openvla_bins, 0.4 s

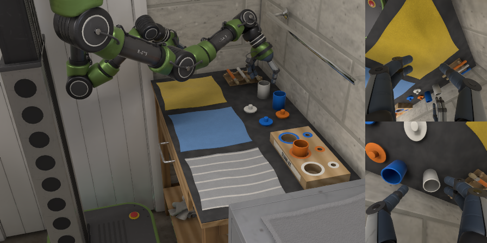R 315 -173 1663, 17 76 63, -74 -33 59, 72, tips 0 -45 145, 12 44 147, -12 44 146. L -10 -232 1757, 38 74 55, 55 -66 52, 54, tips 0 36 146, 12 -35 146, -12 -35 146. Base. Camera 1649, -5 -85 -53

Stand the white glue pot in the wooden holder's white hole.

134 151 156 128 128 128 147 128 128 128 128 128 128 128 128 128 128 128 128 128 128 128 109 128 128 128 128 128 128 128 128 128 128 128 128
